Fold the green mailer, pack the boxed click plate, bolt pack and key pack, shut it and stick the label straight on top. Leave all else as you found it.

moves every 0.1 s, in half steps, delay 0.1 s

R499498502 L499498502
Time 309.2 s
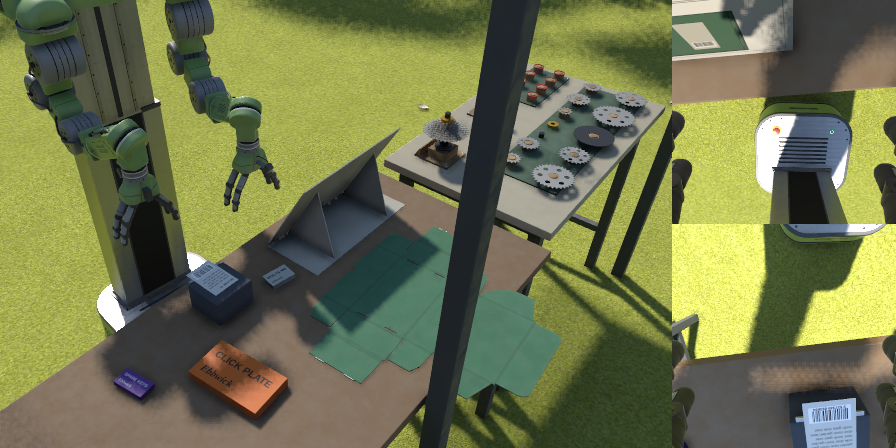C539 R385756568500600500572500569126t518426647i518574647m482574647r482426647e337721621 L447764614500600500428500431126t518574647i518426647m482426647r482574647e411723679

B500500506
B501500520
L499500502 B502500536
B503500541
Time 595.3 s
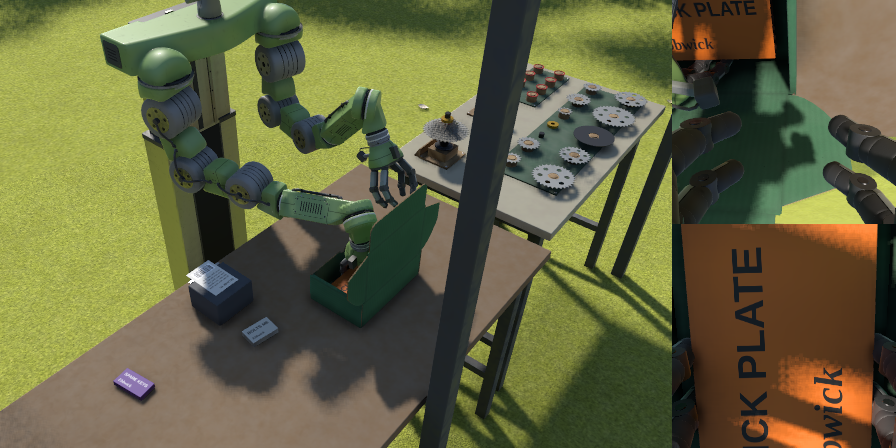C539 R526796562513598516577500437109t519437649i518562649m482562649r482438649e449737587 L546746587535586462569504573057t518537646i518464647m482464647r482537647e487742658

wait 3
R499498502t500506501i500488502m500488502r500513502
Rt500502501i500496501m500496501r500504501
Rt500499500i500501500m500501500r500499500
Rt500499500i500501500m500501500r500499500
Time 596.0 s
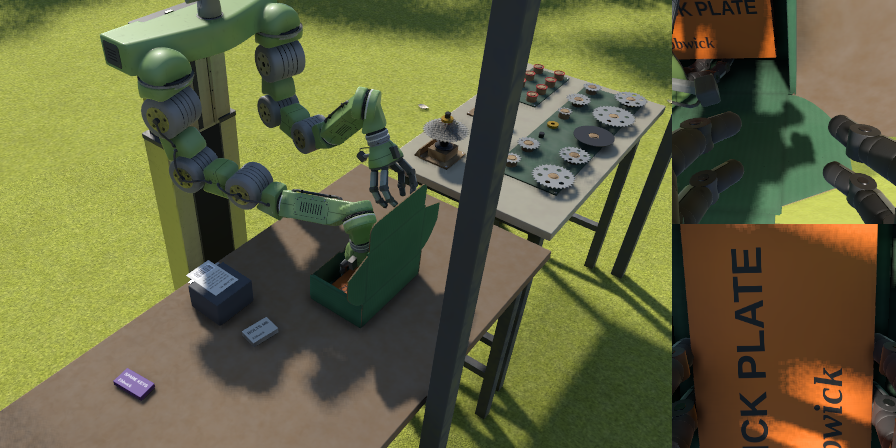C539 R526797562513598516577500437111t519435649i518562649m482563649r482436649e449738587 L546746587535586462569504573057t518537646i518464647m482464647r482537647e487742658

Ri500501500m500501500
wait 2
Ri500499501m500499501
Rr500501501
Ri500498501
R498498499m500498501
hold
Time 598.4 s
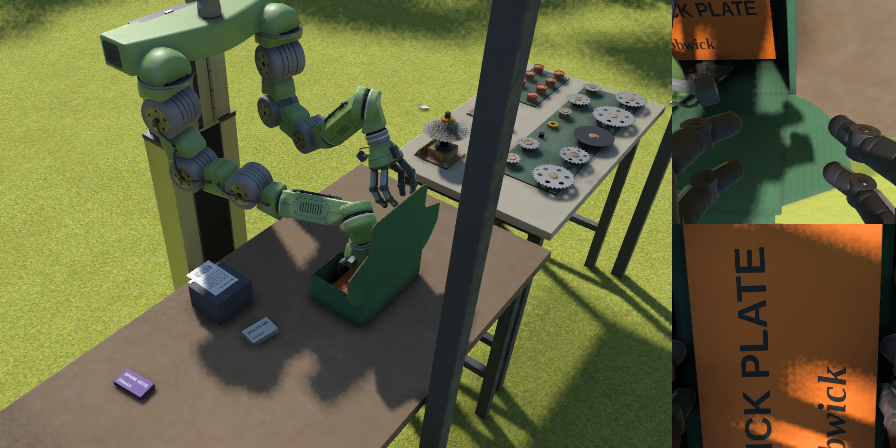C539 R526796562513598516577500437126t519427646i518572646m482572646r482427646e449738587 L546746587535586462569504572057t518537646i518464647m482464647r482537647e487742658

R496436505t500504501i500496501m500496501r500505502 L544540599499496496500t500502500i500498500m500498500r500502500
R496422505t500509502i500489503m500488503r500512503 L551544612499494496500r500502500
R497416503t500512503i500482505m500482505r500518504 L551544610501494496500t500502500i500498500m500498500r500503500
R498416499t500499499i500500499m500500499r500499499 L550546608501494496500r500502500
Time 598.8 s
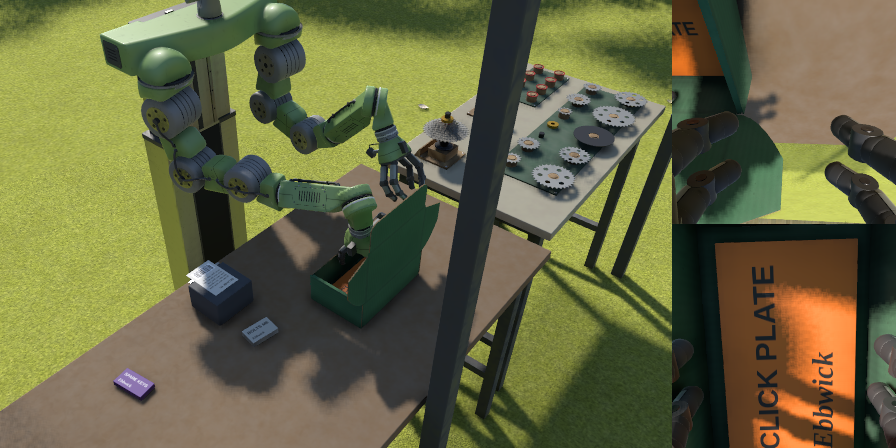C539 R526783562514598516577500437116t519434648i518566648m482565648r482435649e449732587 L555754607538584462567503574061t518538646i518462647m482462647r482538647e486749668

R487432494499502502500t500496498i500505498m500504498r500495498 L551546606502494494500t500502500i500498500m500498500r500502500
R468452481t500499499i500500499m500499499r500500499 L550546608500494494500
R446478471497504503500t500500499i500502498m500502498r500497498 L541538592
R431496460496504505500t500504500i500498499m500499499r500501499 L526526566501496496500i500499500m500499500r500501500
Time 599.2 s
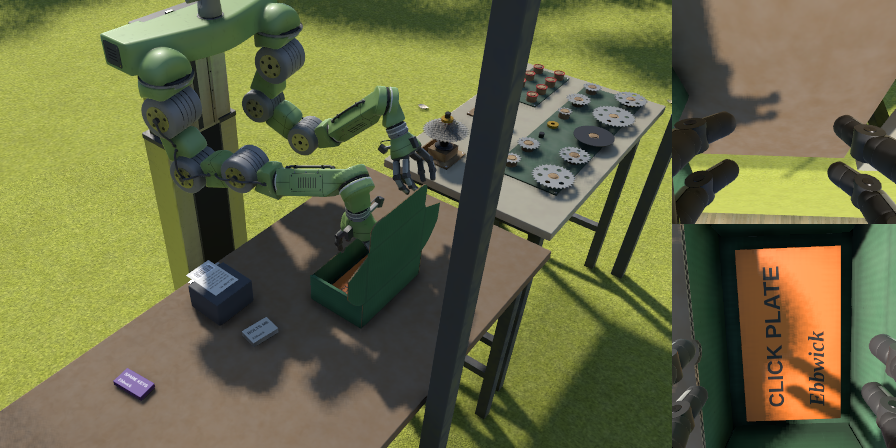C539 R520771559513598514576499435112t519435647i518563648m482562648r482437648e446725587 L567765631542583463564501577065t518540646i518460647m482460647r482540647e483757679

R422506457496506507500t500505500i500499499m500499499r500501499 L514512534
R421508452496506507500i500497499m500497499r500503499 L504504512
R421508452494506506500t500504500i500496500m500496500r500504500 L499500502
R422508455494504506500i500496500m500496500r500504500
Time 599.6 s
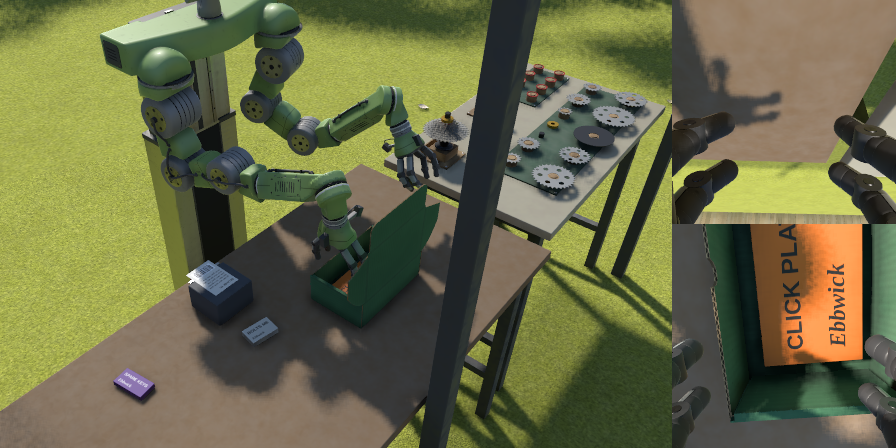C539 R505772549510599511573500432105t519440647i518561647m482560647r482439647e437726586 L569767635543583465563500577065t518540646i518460647m482460646r482541647e482758681

R422508455494504506500t500502499i500495500m500495500r500505500
R422508455496506507500t500502500
R422508455496506507500t500502500i500496500m500495500r500504500
R422508455494506506500t500503500i500495500m500496500r500505500
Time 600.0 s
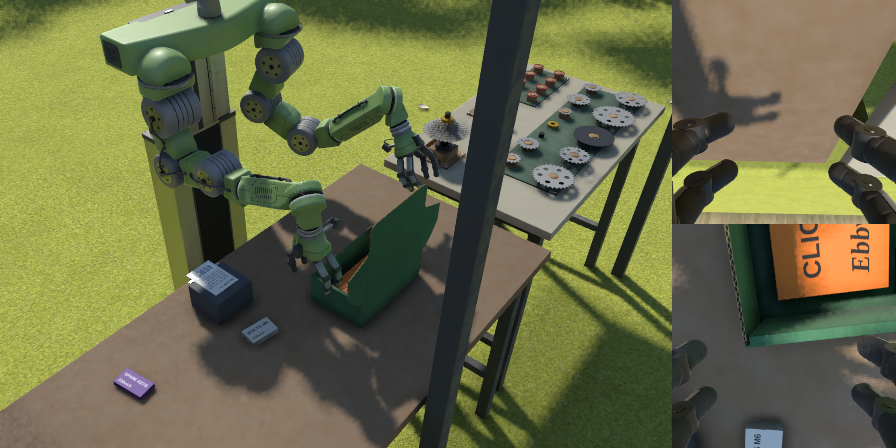C539 R491774541507600507571500430098t519442647i518556647m482556647r482443647e431728586 L569766635543583465563500577065t518540646i518460647m482460646r482541647e482758681

R422510455494504506500t500505500i500495500m500495500r500505500
R422508455494504506500t500503500i500495500m500496500r500505500
R422508455494506506500t500507500i500495500m500495500r500505500
R422508455494506506500t500503500i500495500m500495500r500505500
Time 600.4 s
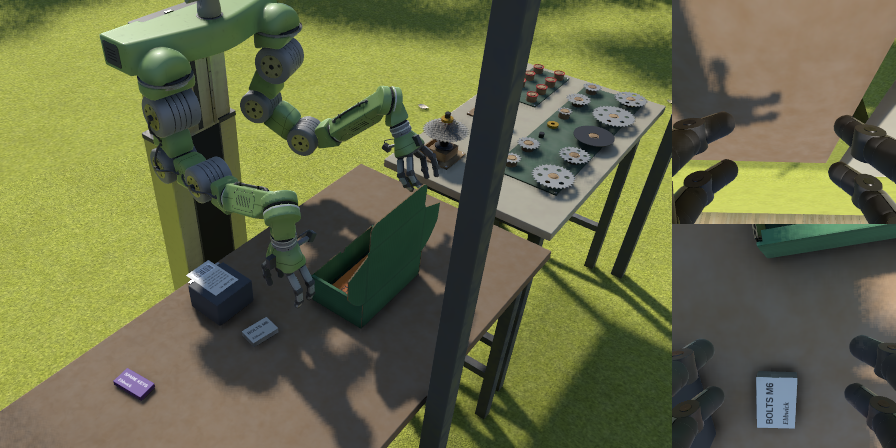C539 R475775531503600503569500427088t519446647i518551647m482551647r482449647e424732586 L569766635543583465563500578065t518540646i518460647m482460646r482541647e482758681

R431520460496506505500t500503500i500496500r500504500
R444540466t500502500
R459564471t500503500
R468576475497500501500t500499500i500499500m500498500r500501500
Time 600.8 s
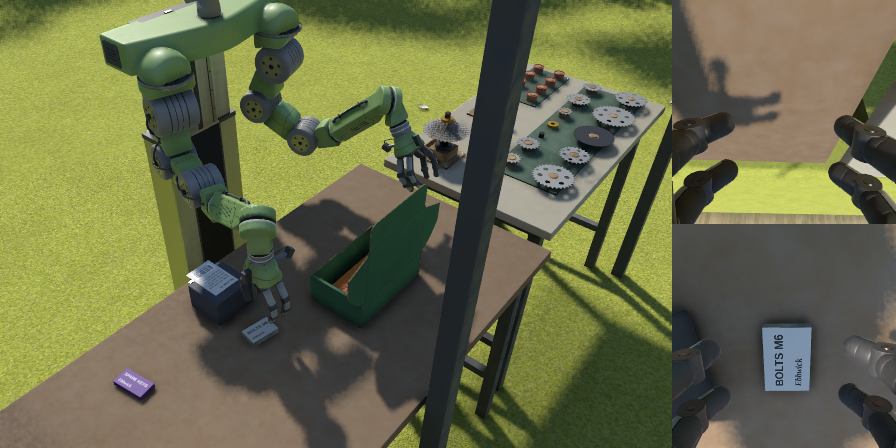C539 R461784522501600501566500425079t518451647i518547647m482547647r482453647e419739584 L569766635543583465563500578065t518540646i518460647m482460646r482541647e482758681

R479564482t500504500i500492500m500492500r500508500
R489532494t500502500i500499500m500499500r500501500
Rt500505500i500495500m500495500r500505500
Rt500501500i500503500m500504500r500497500e508540490
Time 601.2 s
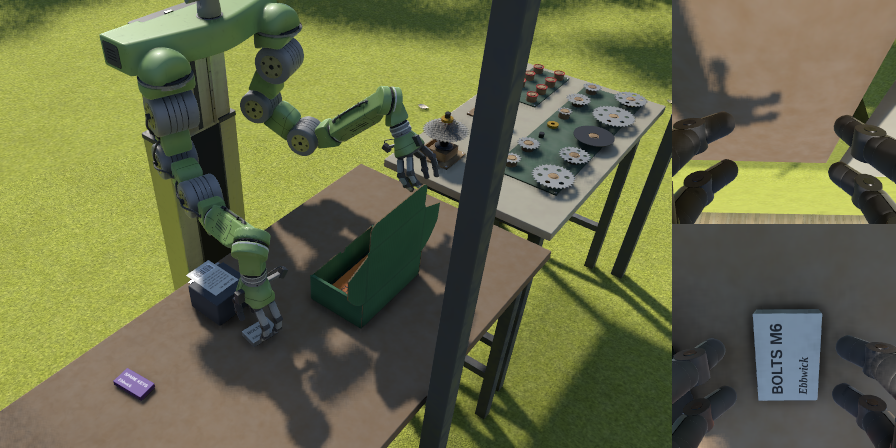C539 R458792519500600500566500425073t518454647i518543647m482543647r482457647e418744584 L569766635543583465563500578065t518540646i518460647m482460646r482541647e482758681

R499498502i500503500r500497500
Rt500499500
hold
L498500499
hold
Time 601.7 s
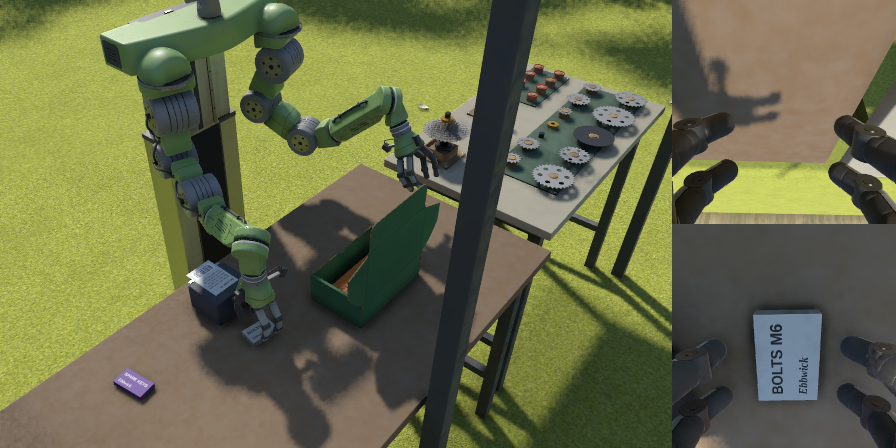C539 R458792520500600500566500425075t518454647i518546647m482546647r482454647e418744584 L569766635543583465563500578065t518540646i518460647m482460646r482541647e482758681

hold
hold
R500502500500502500500t500501500i500498500m500498500r500502500
R502508501t500505500i500492500m500492500r500508500
R502514501500502500500i500495500m500495500r500505500
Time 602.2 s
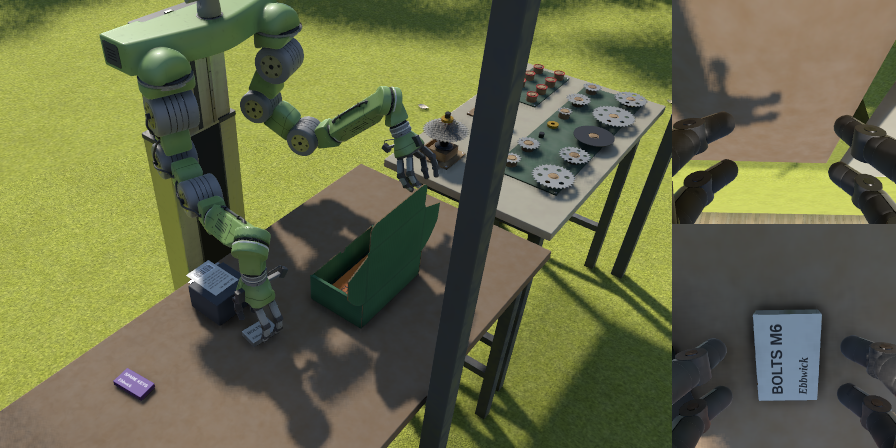C539 R458792520500600500566500425075t518454647i518545647m482546647r482454647e418744584 L569767635543583465563500578065t518540646i518460647m482460646r482541647e482758681

R500518500500502500500t500502500
R500520500t500507499i500491499m500491499r500509499
R500522500t500500499i500499500m500499500r500501500
R499514502t500505499i500493499m500493499r500507499
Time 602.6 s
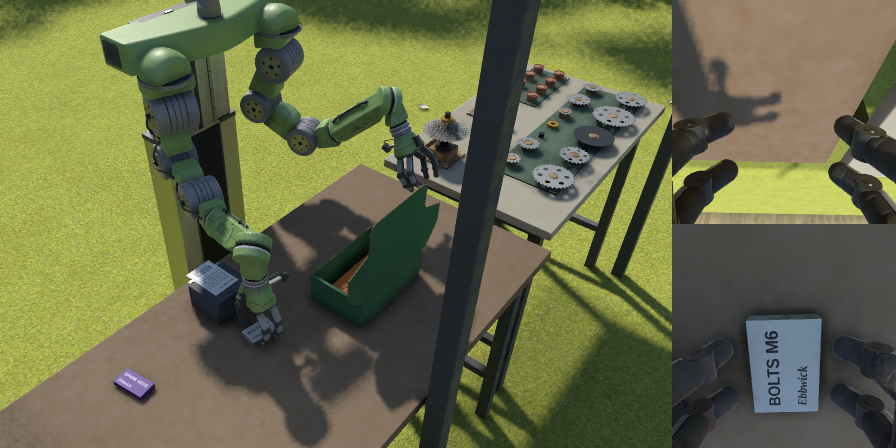C539 R459796519500600500565500424063t518460647i518539647m482539646r482461647e418745584 L569767635543583465563500578065t518540646i518460647m482460646r482541647e482758681

Rt500500501i500502500m500501500r500498500
R497500501
Rt500502501i500498501m500498501r500502501
Rt500508500i500495501m500495501r500505501
